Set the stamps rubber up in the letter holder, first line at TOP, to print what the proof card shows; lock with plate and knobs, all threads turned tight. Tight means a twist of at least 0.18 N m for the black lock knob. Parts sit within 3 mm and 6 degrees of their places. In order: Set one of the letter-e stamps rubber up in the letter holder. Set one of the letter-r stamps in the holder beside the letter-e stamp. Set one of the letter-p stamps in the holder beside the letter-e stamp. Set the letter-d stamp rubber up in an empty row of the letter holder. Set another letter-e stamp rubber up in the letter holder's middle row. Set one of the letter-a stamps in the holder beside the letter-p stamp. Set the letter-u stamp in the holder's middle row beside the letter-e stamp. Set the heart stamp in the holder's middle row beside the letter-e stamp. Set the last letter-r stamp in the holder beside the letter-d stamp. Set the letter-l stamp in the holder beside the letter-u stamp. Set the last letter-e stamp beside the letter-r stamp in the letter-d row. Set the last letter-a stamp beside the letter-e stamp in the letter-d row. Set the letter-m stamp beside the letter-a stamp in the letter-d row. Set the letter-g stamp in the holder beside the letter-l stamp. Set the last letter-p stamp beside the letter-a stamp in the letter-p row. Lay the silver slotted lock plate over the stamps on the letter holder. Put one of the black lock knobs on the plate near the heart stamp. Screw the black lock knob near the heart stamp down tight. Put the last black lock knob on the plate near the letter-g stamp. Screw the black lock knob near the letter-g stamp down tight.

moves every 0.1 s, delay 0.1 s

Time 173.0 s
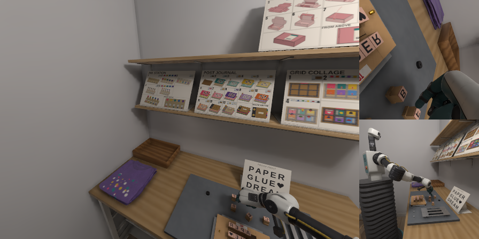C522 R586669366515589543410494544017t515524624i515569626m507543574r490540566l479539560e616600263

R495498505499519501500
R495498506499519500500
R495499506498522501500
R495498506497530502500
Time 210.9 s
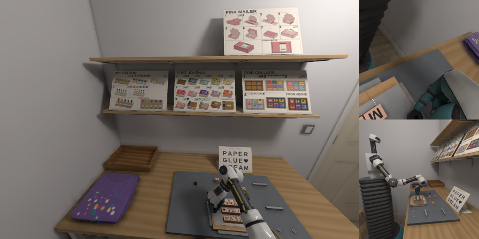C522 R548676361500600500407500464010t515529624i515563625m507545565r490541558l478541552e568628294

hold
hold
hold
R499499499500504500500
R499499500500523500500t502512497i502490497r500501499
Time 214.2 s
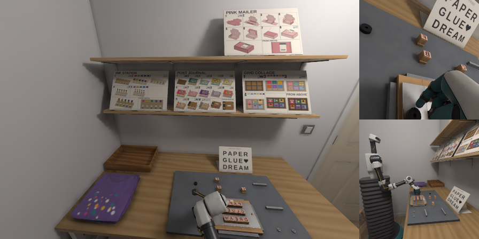C522 R548676361500600500534500594018t515524624i515570625m506544572r490541562l478540556e549646261

R499497501501446500500m500500502r500500502l501500502
R499497500501450501500r500500502
R499497500500451501500r500500502l501500502
R499497500500451501500
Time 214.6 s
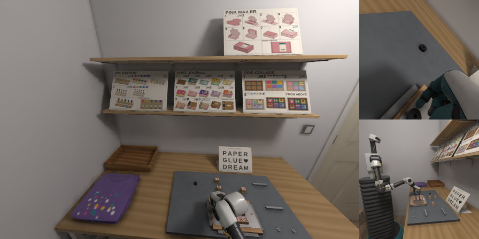C522 R547676361501600500459500591017t515524624i515570625m506543574r490541564l479540558e573640263

R499498501500451501500r500499501
R499498501500450501500r500499501
R499497501500449501500
R499497502500449501500
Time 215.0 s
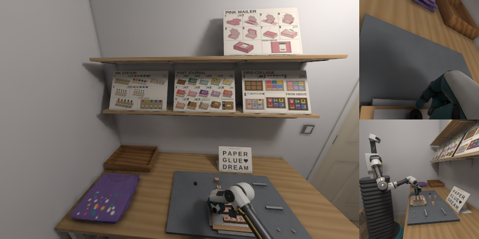C522 R547676361501600500408500539017t515524624i515570625m506543574r490540566l479539559e581632276

R499498501500447501500t500503500i500498500
R499499501499446501500t500504500i500496500
R499499501499446501500t500504500
R498497500499460501500t500504500i500496500
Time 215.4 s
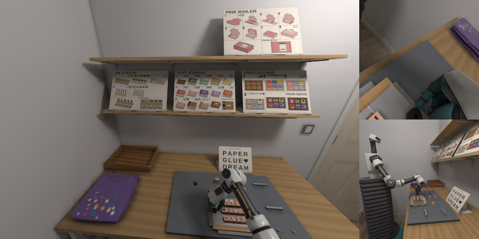C522 R547677362499600500407499462013t515528624i515567625m506543574r490540566l479539559e567628295

R498496499499482500500t500503500i500496500
R499497498t500499500i500496500
Ri500496500
R500498498500501500500t500501500i500499500
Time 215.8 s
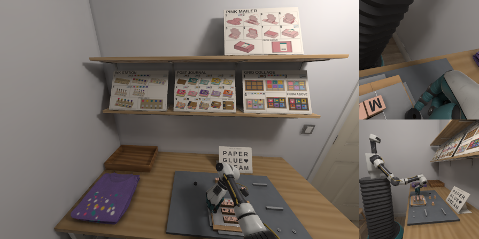C522 R547676361499600499415499448012t515527624i515564625m506543574r490540566l479539559e563626299

R500498499500517499500t501507499i501495499
R501498499501539499500t501513497i502490497m500500497r500500497l500500498
R501498498501552500500t501515496i502486495
R500498498500555500500m500500497r500500497l501500497
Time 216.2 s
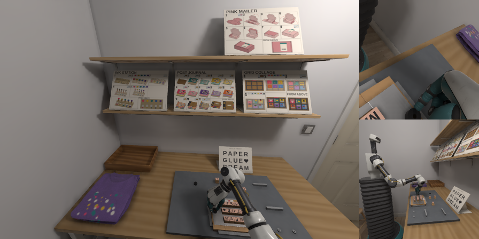C522 R548676361500600500402500482009t514530624i516563625m506544572r490540564l479539558e570629292

R500498498500554500500t503514496i502485495m500500497r500500497
R499498498501552501500m500500497l501501498
R499498498501552501500i502486496m500500497r500500497l500500498
R498498498501551500500m500500497r500500497l500500498
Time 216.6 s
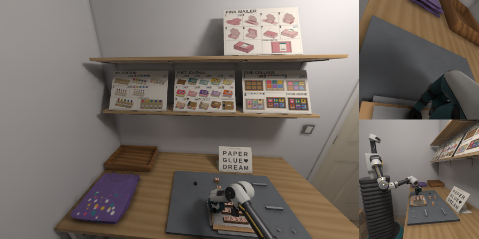C522 R547676361500600500424500565008t513530624i515563625m507544568r490540561l479540555e582634270

R498498498501550500500
R498498498501549500500t504513496i502485495m500500497r500501497l500501498
R498498499501549499500
R498498499500550499500m500500497l500501498
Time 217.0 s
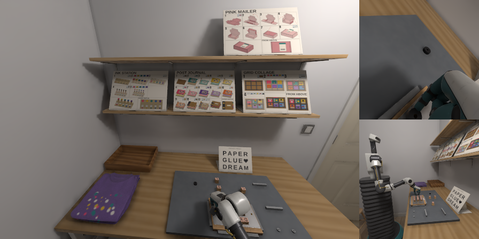C522 R547676361500600501486499599008t514531624i515564625m507544565r490541557l478541552e565643260

R498498499500553499500
R498498499500556499500t504513497i502486496m500501498r500501499l500501499
R497498499500558499500
R497498499500559499500
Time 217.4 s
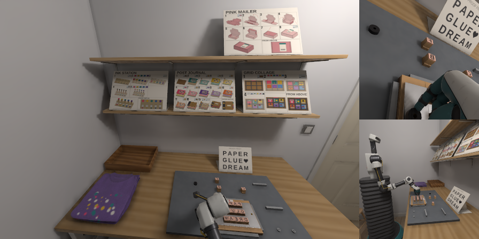C522 R548676361500600500562500578009t515531624i515564625m507545563r490541556l478542551e541646264

R497498500500559499500i502485495r499502499
R498498500500559499500
R498498500500559500500
R498498500500551499500t502508498i502490498
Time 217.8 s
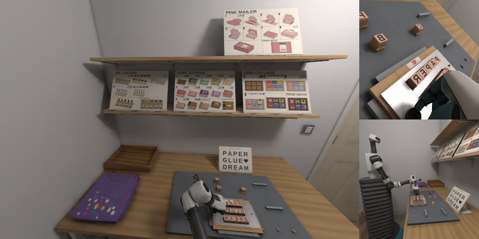C522 R548676361500600501600500503009t515531624i515564625m507545562r490543556l478542551e531640281

R498496500499530499500t500502500i500498500r500499500
R498495500499503500500t500499500i500502500
R499495500500473500500t500497500i499503500
R499496499500451500500t500494499i500505499m500500501r500500501l500500501
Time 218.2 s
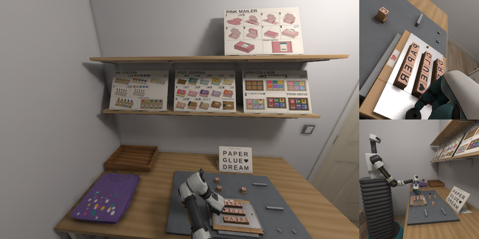C522 R548676361501600500600499495011t515530624i515567626m507545562r490542556l478542551e530638283

R500497497500443500500t500494500m500499505r501498503l501498503
R500498498500441500500i500502500m500499506r500499506l501497504
R500498499500442500500m500500506r500499504l500499504
R500499499501442500500m500500506r500500503l500499503
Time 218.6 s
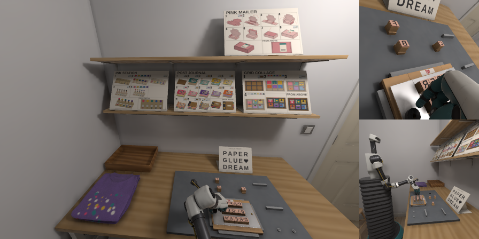C522 R548675361501600500569500572019t515524624i515571626m507544568r490541561l478539555e539645266

R500499500501443500500m500500502r500500502
R500498500501444500500m499500502r500500502l501500502
R499498500500446501500m499500502r500500502l501500502
R498498499500447501500r500500502
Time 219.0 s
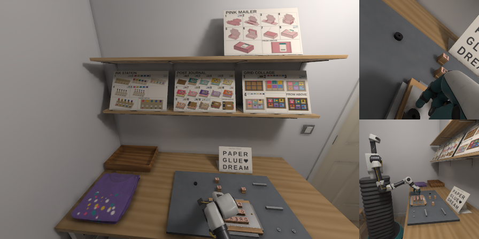C522 R548675362501600501494500600019t515523624i515570626m506544572r490541563l479539558e562644260

R499498500500449501500m500500502r500500502l500500502
R499499500500451501500m500500502r500500502
R499499500499451501500
R499498500499450501500
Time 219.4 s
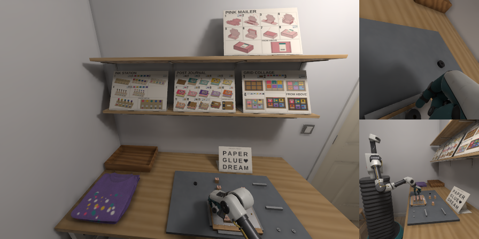C522 R547676361501600501428500569019t515523624i515570626m506543574r490541566l479539559e580635268

R500498501499449501500
R499498501499448501500
R499499500499447501500t500505500i500494500
R499499500499446501500i500493500
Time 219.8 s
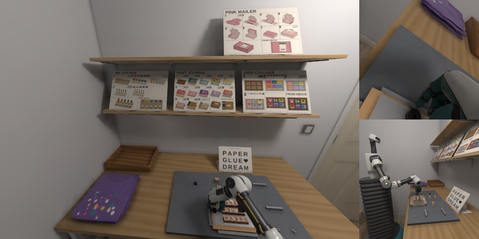C522 R547676361500600501400500500017t515524624i515570626m506543574r490541566l479539560e576630286

R498499500499446500500t500505500i500493500
R498498499499463500500t500505500i500495500
R498497498499484500500t500504500i500498499
R500497497t500503499i501493498
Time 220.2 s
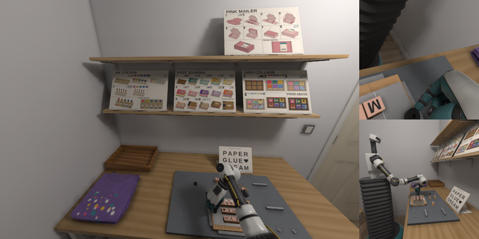C522 R547676361499600500414499449010t515529625i515564626m506543574r490541566l479539560e564626298

Rt501508498i502489497m500500497r500500498l500500498
Rt501513496i502485496r500500497l501500497
Rt502514496m500500497
R500499499500509500500i502485495m500500497r500500497l501501497
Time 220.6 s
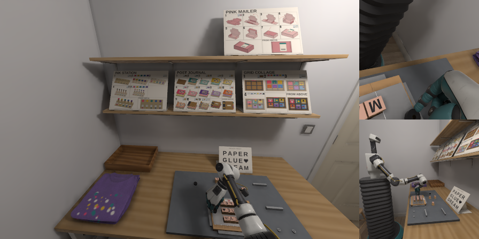C522 R547676361499600500414499448009t514529624i515562626m506544572r490541563l479539557e563627299

R500499499500530500500t502510497i502489497m500500497r500500497
R501498498500548500500t502511497i502488496m500500497l500500498
R501498498500554500500t502513496i502487496m500500497r500500497l500500498
R500499498500554500500t503514496i502485495m500500497l500500498
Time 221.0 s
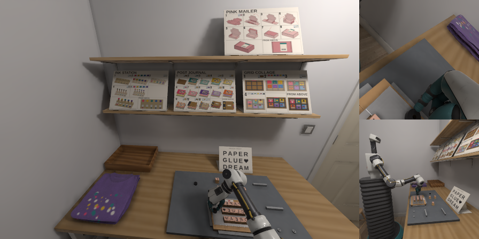C522 R547676361500600500400500505009t514530624i515563626m506544568r490540560l479540554e577630285

R499499498501552500500m500500497r500501497l500501498
R499499498501551500500m500500497l500501498
R499498498501550501500m500500497
R498498498501550500500t504513496m500501498r499501499l500501499
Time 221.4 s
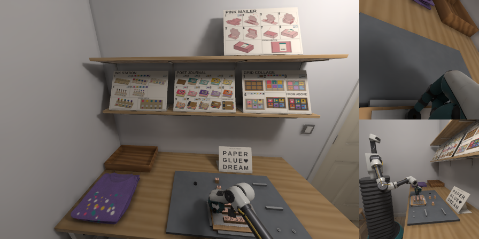C522 R548676362500600500431500573009t514530624i515563626m506544564r490541557l479541552e580635268

R498499498501549500500
R498499498501550500500
R498498498500550499500r500501499l500500499
R497498498500552499500
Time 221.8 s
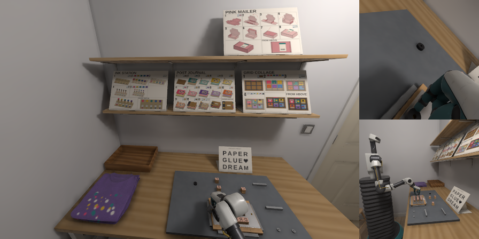C522 R548676362500600501497499600009t515530624i515563626m506545563r490542557l478542551e561644260

R497499498500555499500
R497499499500556499500
R497499499500558499500
R497499499500559500500
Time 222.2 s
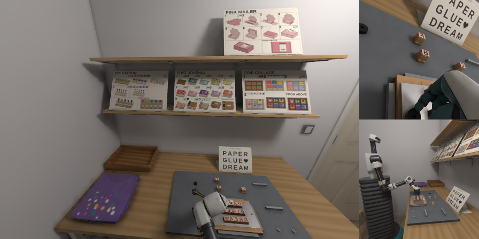C522 R548676361500600501572499569009t515530624i515563626m506545563r490543556l478542551e539645266

R496499500500559500500
R496499500500559499500
R497498501499557499500t502511497i502487496
R497497501499539500500t501504499i501494499
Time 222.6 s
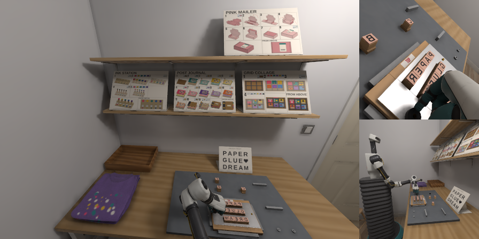C522 R548677361501600500599499490009t515530624i515563626m506545563r490543556l478542551e530638284

R498496500500514500500t500499500i500501500
R498496499500483500500t501497500i500503500
R498495499500458501500t501495500i500504500
R499496498499445500500t500495500i500506499m500500502r500500503l500499503
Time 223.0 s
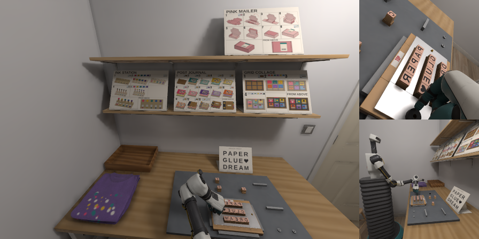C522 R547676361500600500600500507014t515527624i515567626m506545563r490543556l478542551e531640280

R500497498500442499500m500499507r500499504
R501499499501442500500i500502499m500500506r500498507l501498506
R500499499501442500500m500500506l501499503
R500499500500443500500i500499500m500500505r500500503
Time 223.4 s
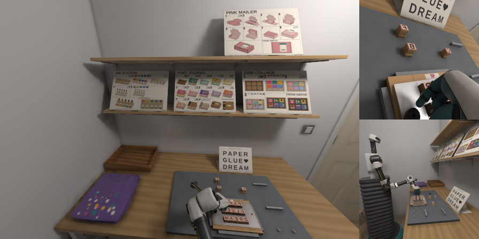C522 R548675361501600500559499581019t515524624i515571625m506544570r490541562l478539556e542646264

R500498500500444500500m500499504r500500502l500500502
R499498500500445501500m500500502r500500502
R498499499500447501500i500499500m500500501
R499499500500450501500r500500502l500500502
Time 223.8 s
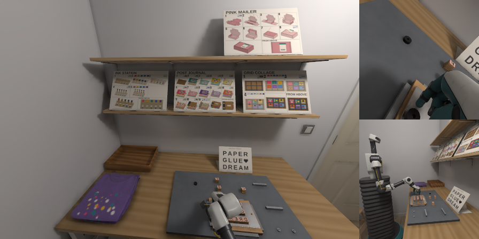C522 R547675361501600501482500598018t515524624i515571625m506544573r490541565l478539558e566643261

R499498500500451501500r500499501
R499499500499451501500l501500501
R499499500499450501500
R500498501499450501500
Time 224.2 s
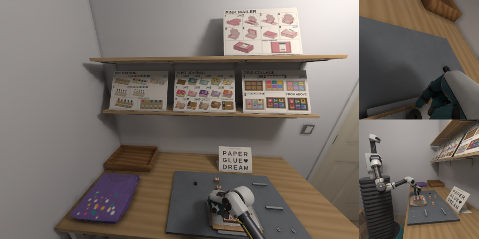C522 R547676361501600501420500561018t515524624i515570625m506544574r490540566l479539559e581634270

R500498501499449501500
R499498501499448501500
R499499500498446501500t500503500i500496500
R498500499498445500500
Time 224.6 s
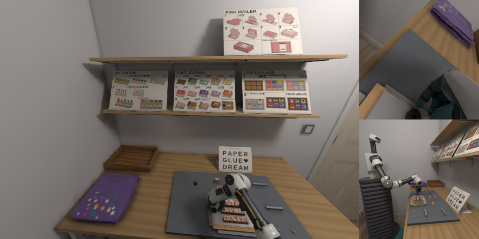C522 R547676362500600501401500488017t515524624i515570625m506544574r490540566l479539559e573630289

R498499499499455500500i500496500
R498497499498477500500t500503500i500496500
R499497498498493500500i500496500
Rt500503500i500496500
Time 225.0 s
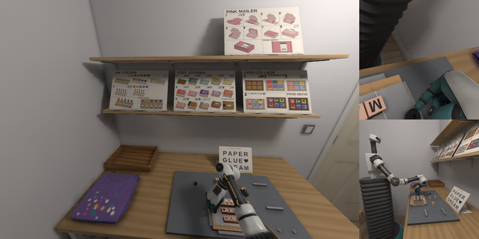C522 R547676361499600500414499448012t515527624i515565625m506544574r490540566l479539559e564626299

Rt500498500i500496500
Rt501501500i500498500
R499498499500503500500t501507499i501493498m500500499r500501499l500500499
R500498499501521499500t502513497i502488496m500500497r500500497l500500497
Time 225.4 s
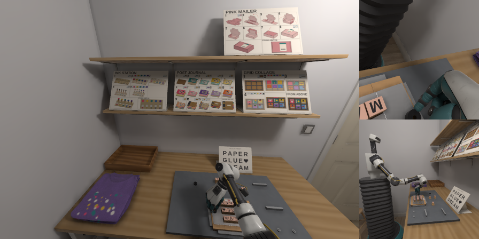C522 R547676362499600499414499450011t515527624i515563626m506544574r490540566l479539559e563626299

R501498499501542499500t501514496i502487495
R501498498501553500500t501514496i502486495m500500497r500500497
R501498498500555501500m500500497r500500497l501501498
R500498498500553501500m500500497l501501498
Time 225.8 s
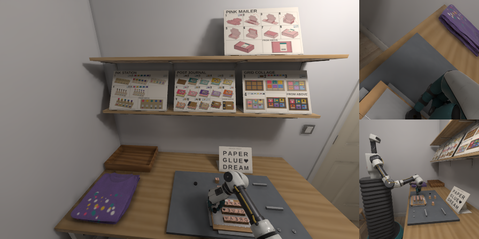C522 R547676362500600500401500517009t513530624i515563625m507544570r490540562l479540556e578631282

R499498498501552500500t503512497m500500497r500500497l501501498
R499498498501551500500m500500497r500500497l500500498
R499498498501550500500
R499498499501549500500i502485495m500500497r500501498l500500498
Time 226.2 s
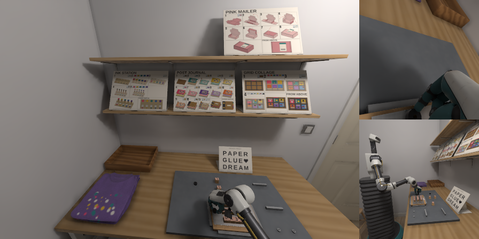C522 R547676361500600500440500580009t514530624i515563625m507544566r490540559l479540553e579637266

R498498499501550500500
R498498498501550499500
R498498498501551499500t503512497m500501498r499501499l500501499
R498498499500554499500
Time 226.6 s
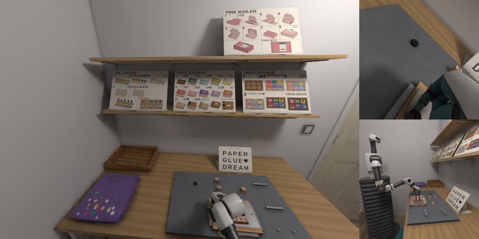C522 R547676361500600501509499600009t514530624i515563625m507544564r490541557l479541552e557645259

R498498499500556499500
R498498499500558499500i502485496r500501499
R497498499500559499500
R497498499500558499500
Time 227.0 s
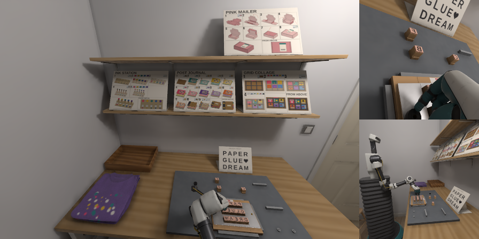C522 R548676361500600501581500559009t514530624i515563626m507545563r490542556l478542551e536645268

R497499499500558499500
R497499500500559500500
R498497500499548500500t501506499i501491498
R498496500499525500500t500501500i500499500
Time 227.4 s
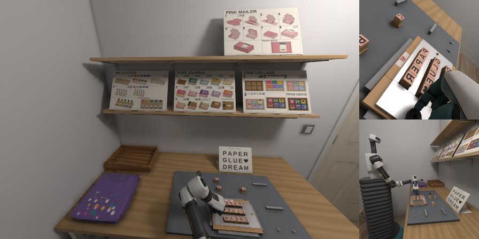C522 R548676361501600501598499483009t514530624i515564626m507545563r490542556l478541551e530637286

R498496499499497500500t500498500i500502500
R498496499500467500500t501496500i500504500
R499496498500449500500t501494500i500506499m500500502r500499502l500499501
R500497497500442499500t501496500m500499505r500500504
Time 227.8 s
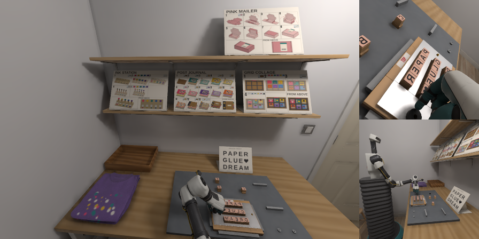C522 R548676361500600500598500520015t514526624i515568626m507545563r490542557l478541551e531641277

R500498498500442499500i500502499m500498507r500499503l500498505
R500499499500442500500t500499500m500499508r500499506l500499504
R500499500500442500500i500499500
R500499500501443500500m500500502r500499505l501500502
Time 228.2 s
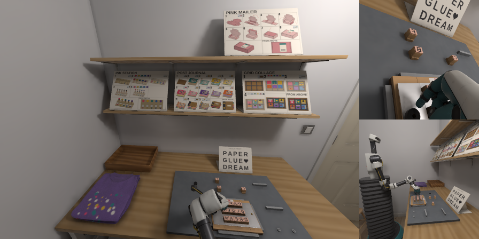C522 R548676362501600500548500587018t515524624i515571625m507543572r490540563l478540556e545646262

R499498500501445501500m499500502r500500502
R499498499500447501500r500500502l500500502
R499498499500448500500l500500502
R499498500500450501500
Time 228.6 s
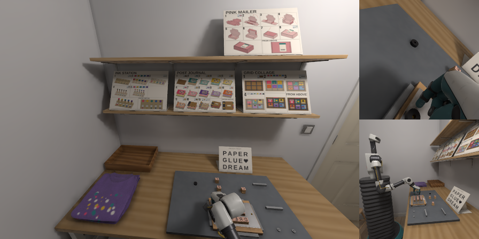C522 R547675362501600501471499596018t515524624i515570625m506543573r490540566l478539558e569642261

R499499500499451501500
R499499501499450501500l501500501
R499498501499450501500
R499498500499449501500
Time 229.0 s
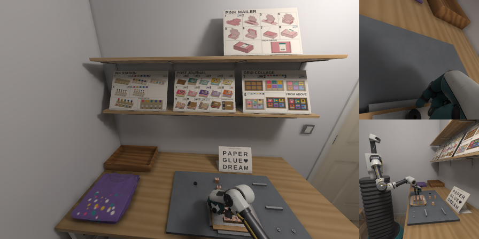C522 R547676362501600500414500551018t515524624i515570625m506543573r490540566l479539559e582633273

R499499500499448501500
R499499500499447501500t500504500i500495500
R499499500499445501500
R498499500499448501500i500495500
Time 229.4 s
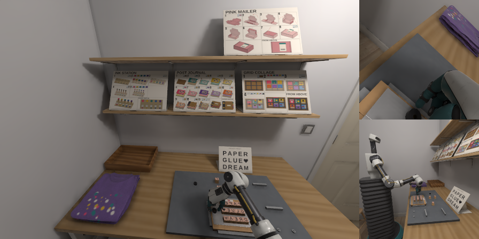C522 R547676362500600501403500475014t515527624i515567625m506543573r490540566l479539559e570629292

R497498499499467500500t500503500i500495500
Rt500503500i500495500
Rt500499500i500495500
Rt500501500i500498500
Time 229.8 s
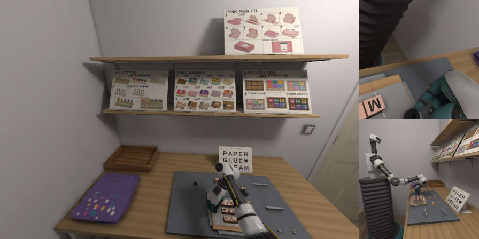C522 R547676361499600500414500449011t515528624i515564626m506543573r490540566l479539559e564627298

Rt501506499i501493498r500500499l500500499
R500498499t502512497i502488496m500500497r500500497l500500497
Rt501508498i501492497
R501498499t501506499i501494498m500500497r500500497
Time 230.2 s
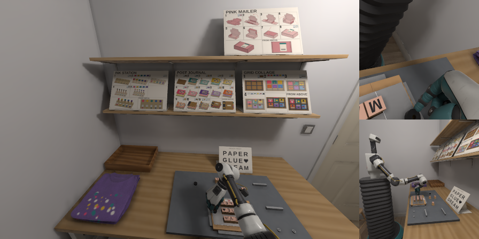C522 R547676361500600500414500449010t515529624i515563625m506543571r490540564l479539557e563626299

Rt501505499m500500497r500500497l500500498
Ri501493498m500500497l500500498
Rt501506499i501491498m500500497r500500497l500501498
Rt501508498i501489497m500500497r500500497l501501498
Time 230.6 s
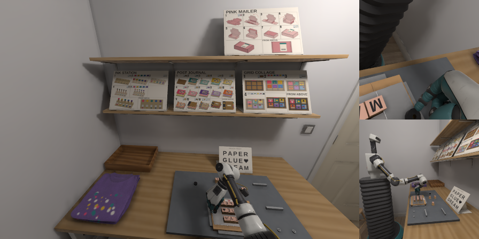C522 R547676362500600500414499449010t514529624i515564625m506543568r490540561l479540555e563626299

R500498499500512500500t502510497i502487496m500500497l501501498
R500499499500534500500t502511497i502486496m500500497r500501498l500501498
R501499498501550500500t502512496i502485495r500501498
R501498497501554500500m500501498l500501498
